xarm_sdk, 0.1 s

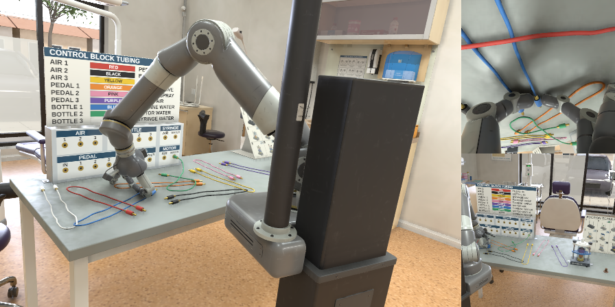R 534 313 847, 26 -34 -90, 89 44 10, 12, tips 0 -19 157, 30 125 157, 0 16 160, -30 125 157. Base. Camera -573 540 1283, 87 -44 -24, -43 -90 10
arm.set_servo_cartesian([533.6, 313.5, 846.7, 173.7, 24.5, 113.4])
arm.set_gripper_position(65)
arm.move_thumb(0.0, -19.2, 157.0)
arm.move_index(30.3, 125.0, 156.8)
arm.move_middle(0.0, 15.8, 160.4)
arm.move_ring(-30.3, 124.6, 156.7)
base.move(0.0, 0.0, 0.0)

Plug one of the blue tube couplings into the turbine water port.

arm.set_servo_cartesian([535.0, 313.9, 842.4, 173.2, 24.7, 113.2])
arm.set_gripper_position(26)
arm.move_thumb(0.0, -16.2, 157.8)
arm.move_index(30.3, 124.9, 156.8)
arm.move_middle(0.0, 10.8, 160.4)
arm.move_ring(-30.3, 124.4, 157.3)
base.move(0.1, 0.0, 0.0)
